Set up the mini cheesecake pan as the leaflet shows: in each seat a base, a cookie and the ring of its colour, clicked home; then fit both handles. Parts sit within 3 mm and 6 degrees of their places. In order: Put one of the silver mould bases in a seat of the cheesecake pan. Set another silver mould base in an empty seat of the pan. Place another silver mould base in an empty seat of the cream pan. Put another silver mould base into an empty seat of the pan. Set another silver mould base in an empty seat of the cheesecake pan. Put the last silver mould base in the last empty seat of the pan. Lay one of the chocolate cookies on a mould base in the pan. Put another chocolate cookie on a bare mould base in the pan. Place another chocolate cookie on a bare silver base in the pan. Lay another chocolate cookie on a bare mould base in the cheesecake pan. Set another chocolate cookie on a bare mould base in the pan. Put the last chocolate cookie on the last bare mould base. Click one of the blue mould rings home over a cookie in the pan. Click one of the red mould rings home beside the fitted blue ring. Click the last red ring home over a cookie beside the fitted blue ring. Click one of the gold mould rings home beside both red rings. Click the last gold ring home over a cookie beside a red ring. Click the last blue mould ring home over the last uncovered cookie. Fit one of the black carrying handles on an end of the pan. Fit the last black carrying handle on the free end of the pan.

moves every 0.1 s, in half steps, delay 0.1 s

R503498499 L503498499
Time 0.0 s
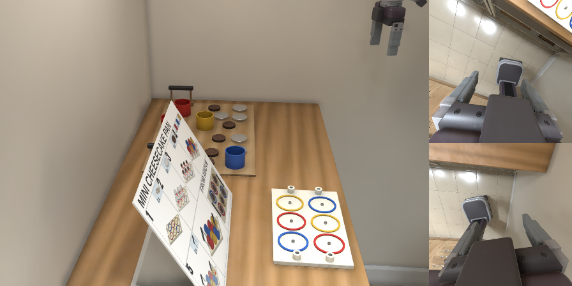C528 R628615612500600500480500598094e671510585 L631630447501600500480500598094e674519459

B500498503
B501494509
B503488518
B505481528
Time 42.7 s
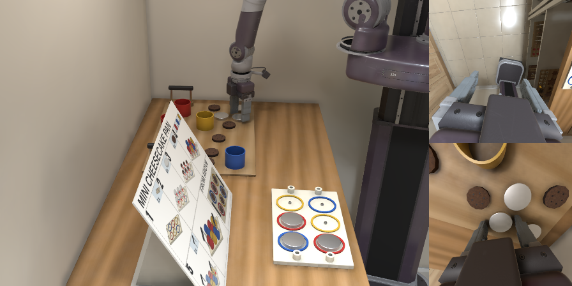C528 R523681632500600500451500587061e544558617 L666630457500600501405500532094e678518499

hold
R500498500
hold
hold
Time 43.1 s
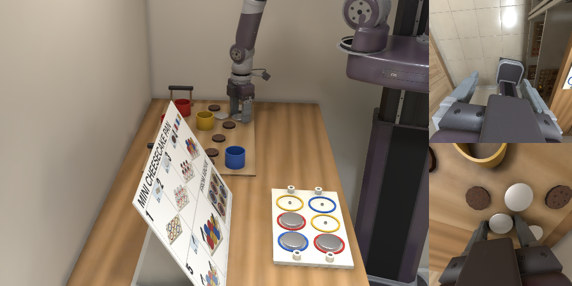C528 R523682632500600500451500587061e544559617 L666630457500600501405500532094e677518499

R503498499500500500484
hold
hold
hold
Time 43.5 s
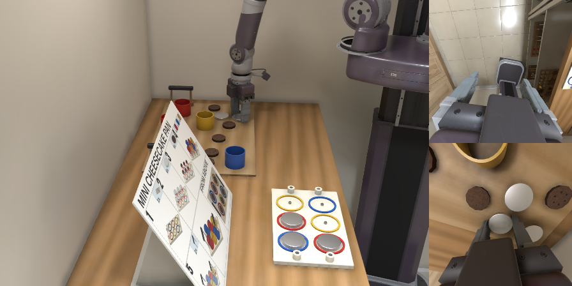C528 R523682632500600500451500587050e544559617 L666630457500600501405500532094e678518499

hold
R502498501500500500493
R502498501500500500504
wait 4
R503486499
R503474495
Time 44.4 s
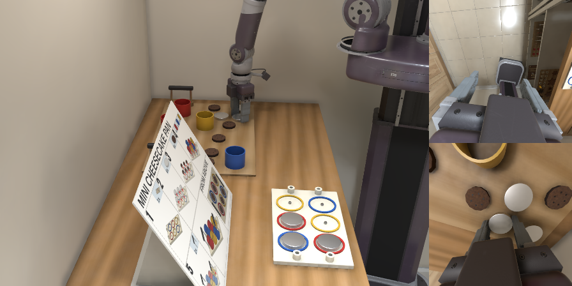C528 R523681632500600500451500587050e543559617 L666630457500600501405500532094e677518499

R505468474
R508470448
R513478418
R516488398
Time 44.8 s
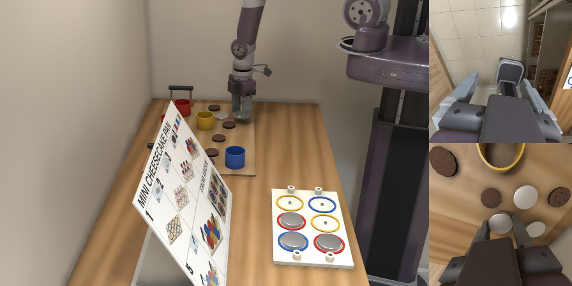C528 R524675624500600501452499587050e544553613 L666630457500600501405500532094e678518499

R518494389
R520496386
R520496386
R520496386
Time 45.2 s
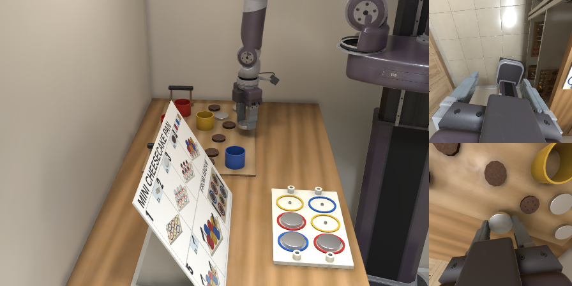C528 R527675601500600501451499587050e541549598 L666630457501600501405500532094e677518499

R519496388
R519496388
R516496388
R515496390
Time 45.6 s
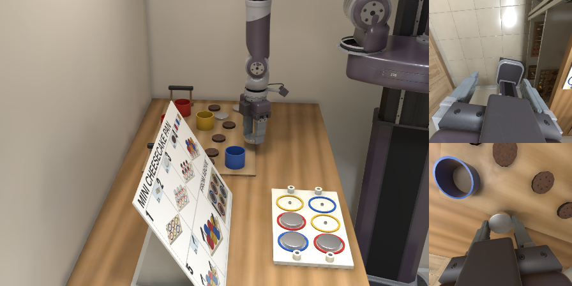C528 R530674576500600500451499587050e538548579 L666630457501600501405500532094e677518499

R518494389
R523492388
R529492390
R537494393498500499500
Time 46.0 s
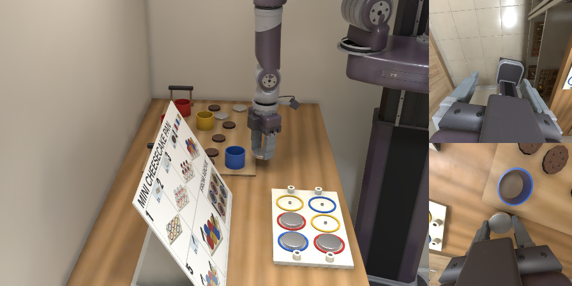C528 R535674553499600501451499587050e542547557 L666630457501600501405500532094e677518499

R543494394
R546496396
R549496396
R548494395 Le501506506
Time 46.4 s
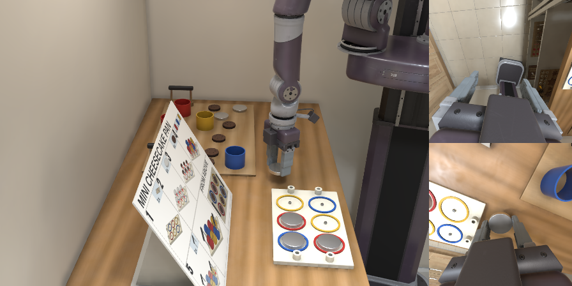C528 R545674531500600501452499587050e550547538 L666630457500600501405500532094e677518499

R548494395
R550496394
R549496393
R546496394e603538529 Le499502497
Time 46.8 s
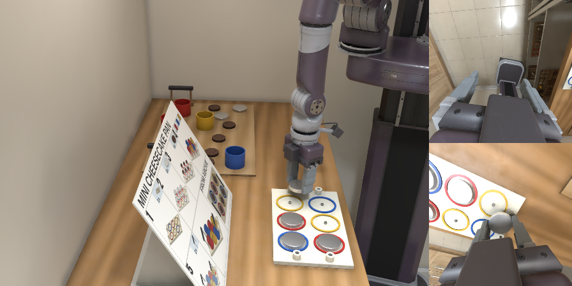C528 R556673510500600500452500587050e560547519 L666630457500600501405500532094e678519500

R543496394
R549496408
R545498424
R531514453
